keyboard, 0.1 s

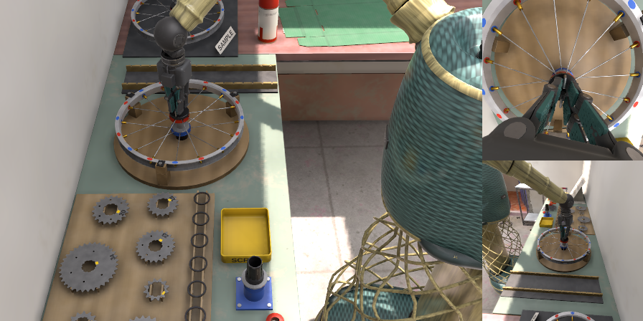R -182 986 1188, 0 100 -1, 93 0 -38, 15. Base. Camera 1130, 0 72 70, 100 0 0

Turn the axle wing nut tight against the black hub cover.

> z12
